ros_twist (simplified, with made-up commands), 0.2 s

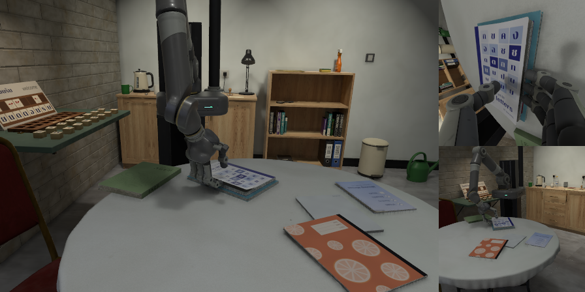R 418 81 60, -36 45 -82, 50 -65 -57, 46, tips 0 -36 176, 30 34 178, 0 34 178, -30 34 178. Base. Camera 1353 -110 434, -94 20 -29, 20 98 2

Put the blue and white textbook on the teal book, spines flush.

twist: {linear: {x: 0.022, y: -0.019, z: 0.109}, angular: {x: 0.00, y: 0.00, z: 0.00}}
gripper: {position: 0.087}
thumb: {thumb_x: 0.000, thumb_y: -0.086, thumb_z: 0.000}
index: {index_x: 0.000, index_y: 0.084, index_z: 0.000}
middle: {middle_x: 0.000, middle_y: 0.084, middle_z: 0.000}
ring: {ring_x: 0.000, ring_y: 0.082, ring_z: 0.000}
cmd_vel: {linear: {x: 0.000, y: 0.000}, angular: {z: 0.00}}
